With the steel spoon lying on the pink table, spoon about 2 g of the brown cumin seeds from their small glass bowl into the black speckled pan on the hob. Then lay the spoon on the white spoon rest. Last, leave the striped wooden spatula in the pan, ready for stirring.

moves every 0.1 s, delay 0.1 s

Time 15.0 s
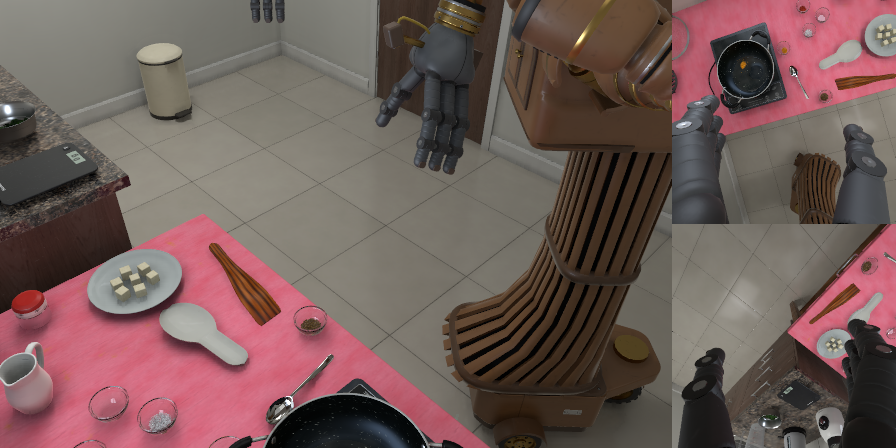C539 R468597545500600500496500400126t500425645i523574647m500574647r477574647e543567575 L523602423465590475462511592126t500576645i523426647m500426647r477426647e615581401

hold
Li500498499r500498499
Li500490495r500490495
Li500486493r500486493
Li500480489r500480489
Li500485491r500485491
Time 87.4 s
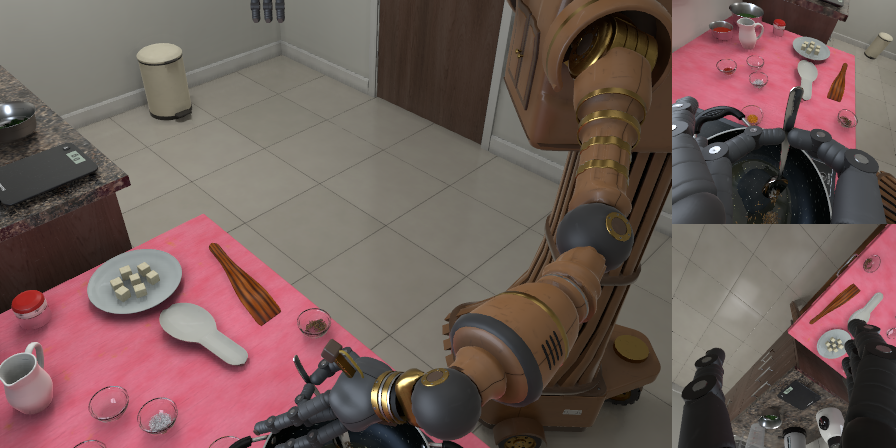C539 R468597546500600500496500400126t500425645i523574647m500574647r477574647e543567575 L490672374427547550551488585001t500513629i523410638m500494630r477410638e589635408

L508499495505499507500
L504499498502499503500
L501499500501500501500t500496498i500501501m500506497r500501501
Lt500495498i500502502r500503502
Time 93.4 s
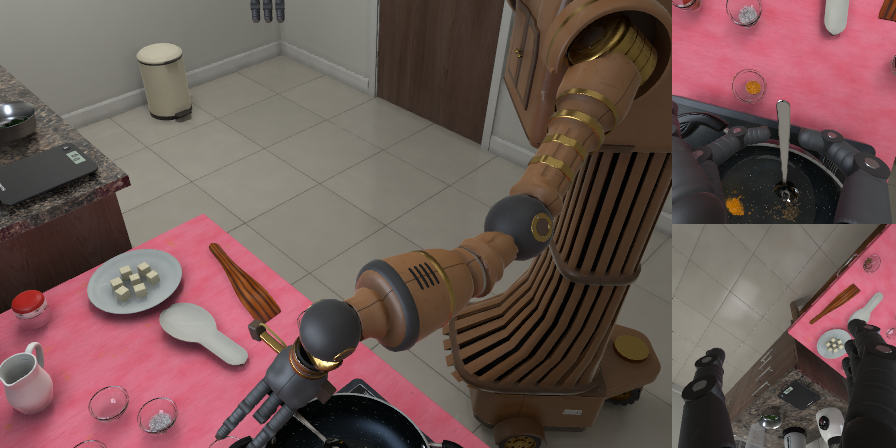C539 R468597546500600500496500400126t500425645i523574647m500574647r477574647e543568575 L477694384465592520561506579026t500523629i523398629m500479631r477397629e567641422

Lt500494500m500505500
hold
Lm500505500
Lt500497500m500505500
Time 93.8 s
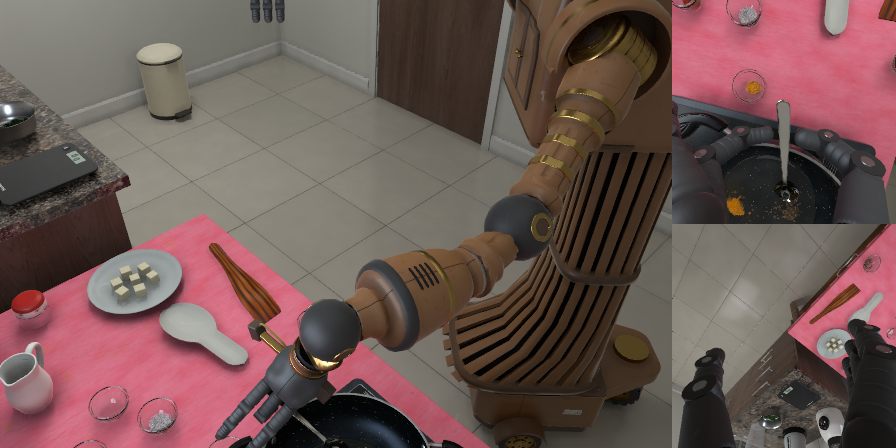C539 R468597546500600500496500400126t500425645i523574647m500574647r477574647e543567575 L477694384465592520561506579017t500518629i523398629m500483631r477397629e567641422

Lt500497500m500505500
Lm500505500
Lt500496500m500505500
Lt500496500m500505500
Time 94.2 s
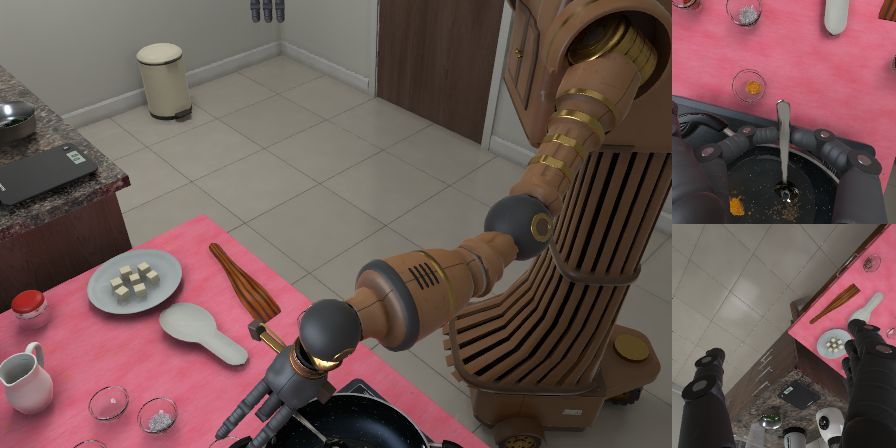C539 R468597546500600500496500400126t500425645i523574647m500574647r477574647e543567575 L477694384465592520561506579010t500516629i523398629m500488631r477397629e567641422

Lt500496499m500506499
Lt500498499m500503499
Lt500499498i500500501m500503497r500501501
L500500500t500498498i500503503m500505496r500504504
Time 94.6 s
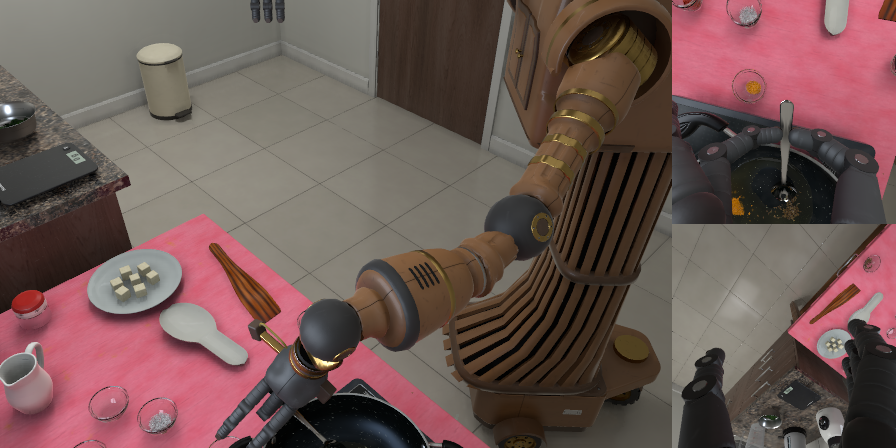C539 R468597546500600500496500400126t500425645i523574647m500574647r477574647e543567575 L477693384465592520561506579005t500514629i523397629m500491631r477397629e567641422

Li500506505r500507506
Lt500497498i500506505m500506497r500507506
Li500506505r500506505
Li500506505r500505504
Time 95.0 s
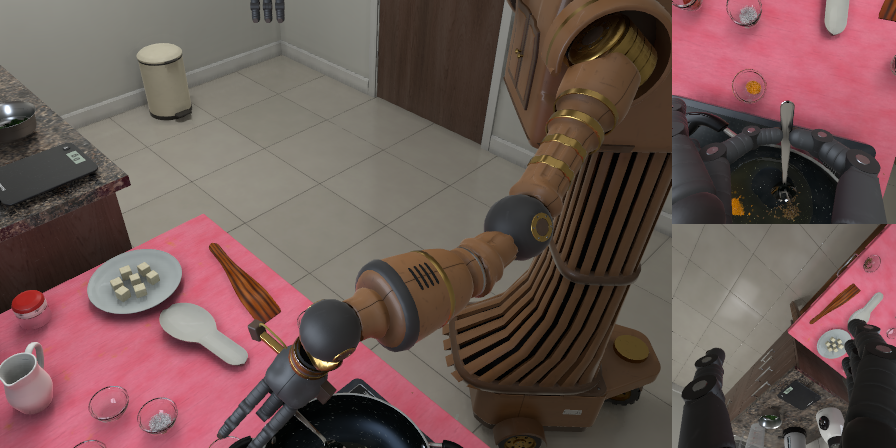C539 R468597546500600500496500400126t500425645i523574647m500574647r477574647e543567575 L477694383465592520561506579005t500514629i523403633m500491630r477404635e567641422

Li500507505r500504503
Li500507504
hold
Li500506503
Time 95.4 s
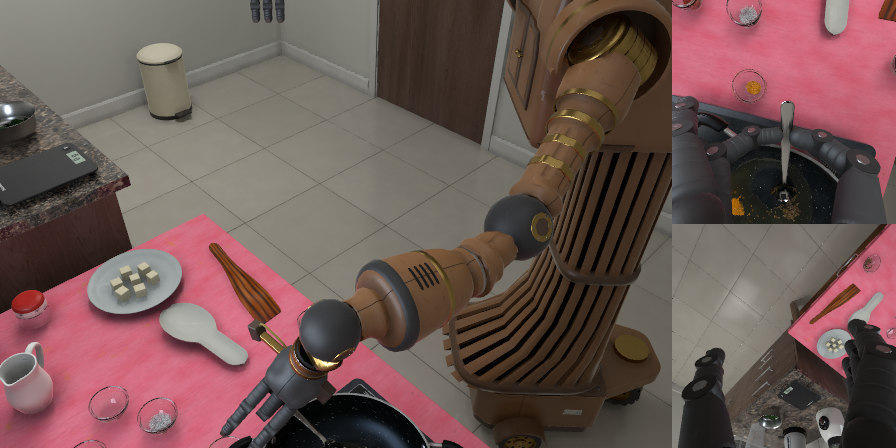C539 R468597546500600500496500400126t500425645i523574647m500574647r477574647e543567575 L477694383465592520561506579005t500514629i523412640m500492631r477408638e567641422

Li500506503
hold
hold
hold
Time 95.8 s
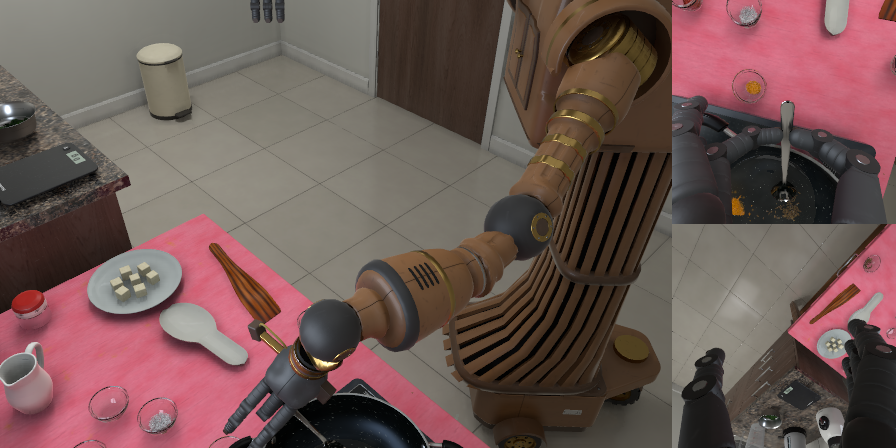C539 R468597546500600500496500400126t500425645i523574647m500574647r477574647e543567575 L477694383465592520561506579005t500514629i523417642m500492631r477408638e567641422

hold
hold
hold
L500498500
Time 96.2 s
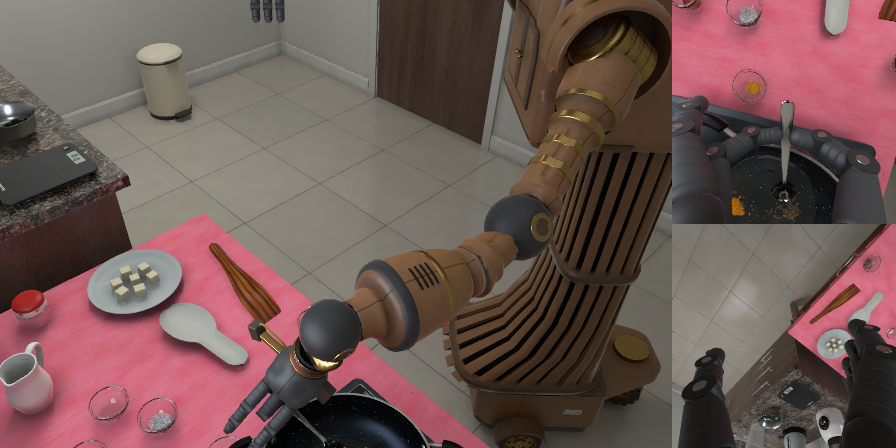C539 R468597546500600500496500400126t500425645i523574647m500574647r477574647e543567575 L477694383465592520561506579005t500514629i523417642m500492631r477408638e567641422

L501495500
L501491499
L501486499
L501480500
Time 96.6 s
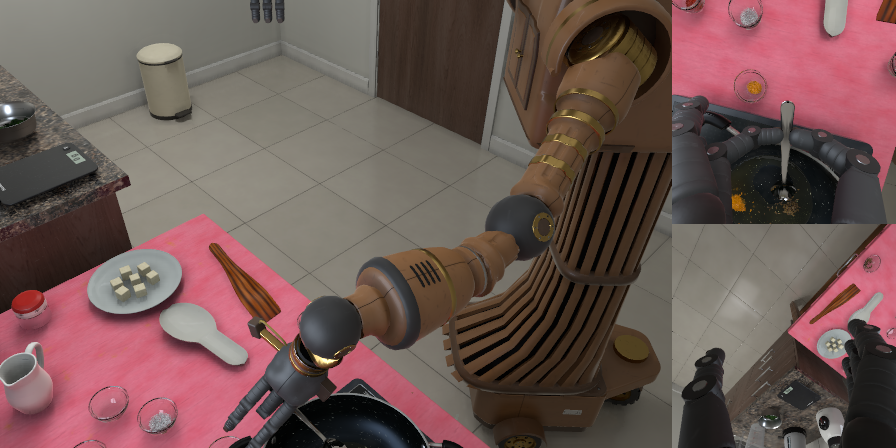C539 R468597546500600500496500400126t500425645i523574647m500574647r477574647e543567575 L477690383465592520561506579004t500514629i523417642m500492630r477408638e567640421

L502480500
L502484500
L501490500
hold
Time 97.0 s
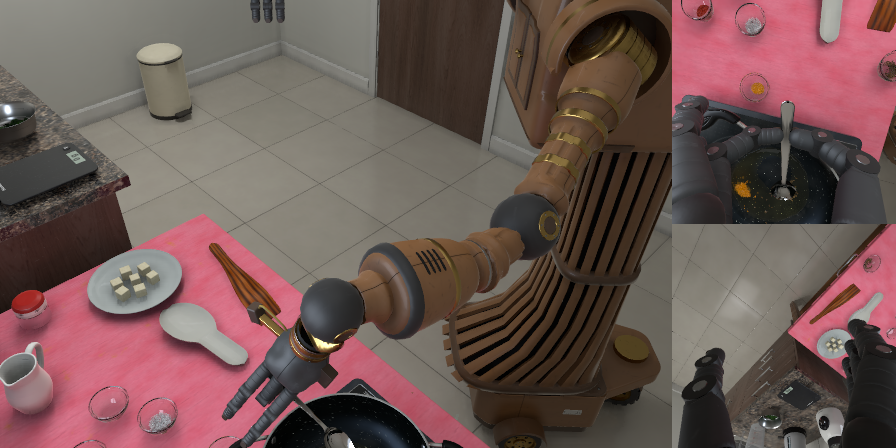C539 R468597546500600500496500400126t500425645i523574647m500574647r477574647e543567575 L477683383465592520561506579004t500514629i523417642m500492630r477408638e568639420

hold
L501499500
L501499500
hold
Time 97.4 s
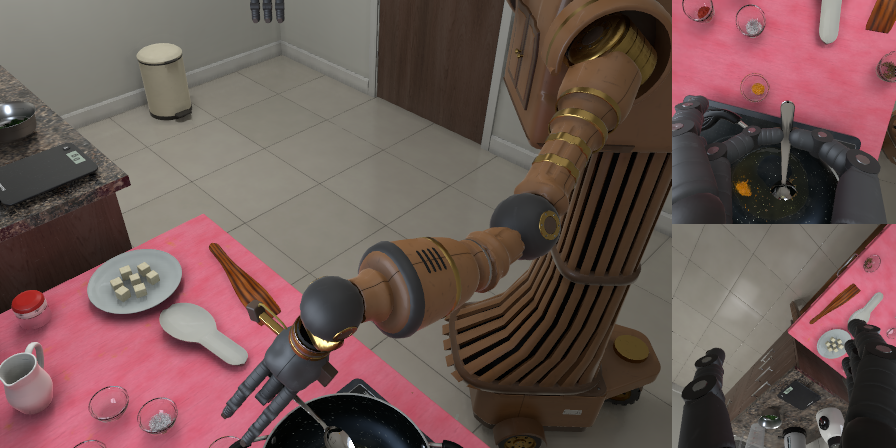C539 R468597546500600500496500400126t500425645i523574647m500574647r477574647e543567575 L477683383465592520561506579004t500514629i523417642m500492630r477408638e568638419

hold
hold
hold
hold
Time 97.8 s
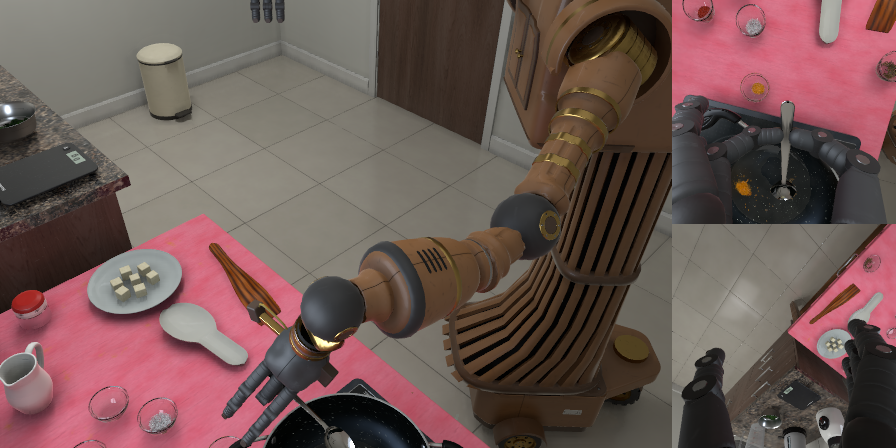C539 R468597546500600500496500400126t500425645i523574647m500574647r477574647e543567575 L477683383465592520561506579004t500514629i523417642m500492630r477408638e568638419

L498494504499499500500
L496488508499498501500
L494481515498495502500
L491475522497491503500
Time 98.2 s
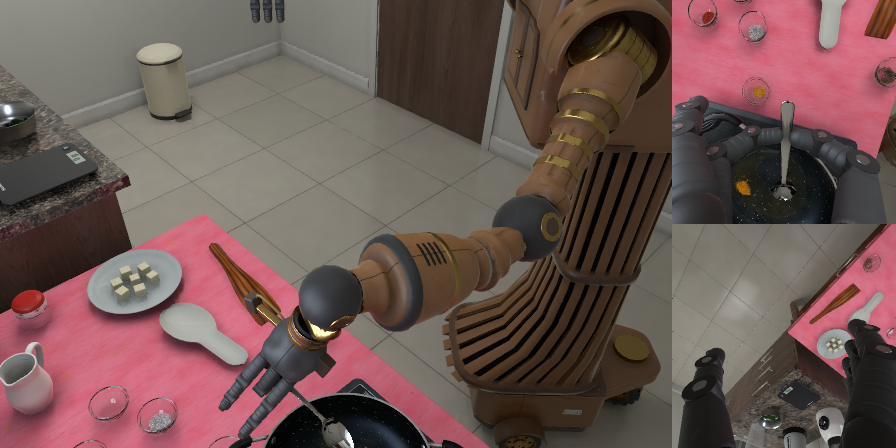C539 R468597546500600500496500400126t500425645i523574647m500574647r477574647e543567575 L475678386463591517557508582004t500514629i523417642m500492630r477408638e570640419

L487474531497488505500
L485477538497487508500
L486483543498487510500
L488489544500487512500
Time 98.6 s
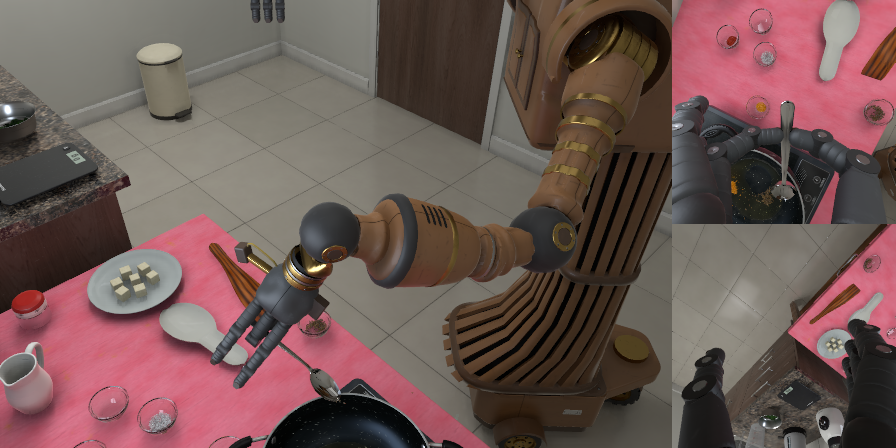C539 R468597546500600500496500400126t500425645i523574647m500574647r477574647e543567575 L469669402451587504539518590004t500514629i523417642m500492630r477408638e577646418

L491497545502487514500
L495503545503488515500
L500507544504490516500
L504509543504492518500
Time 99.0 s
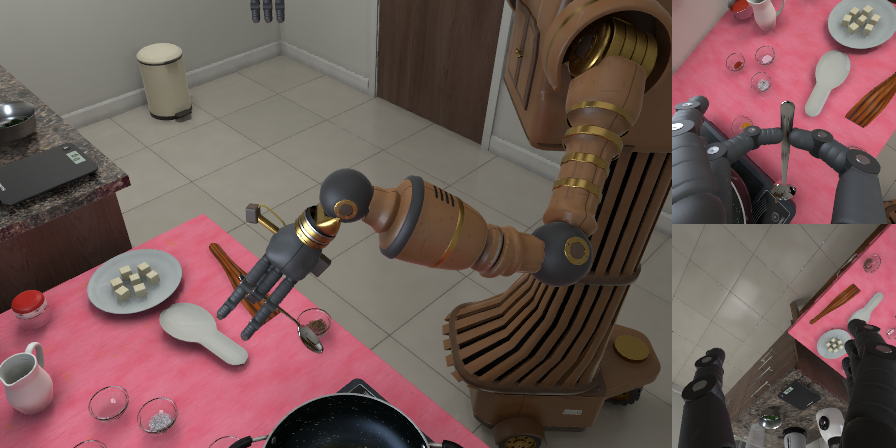C539 R468597546500600500496500400126t500425645i523574647m500574647r477574647e543567575 L466669421433574496517521596004t500514629i523417642m500492630r477408638e586654419

L509512541505494520500
L512514540507496520500
L513516538507498519500
L513518535506498517500
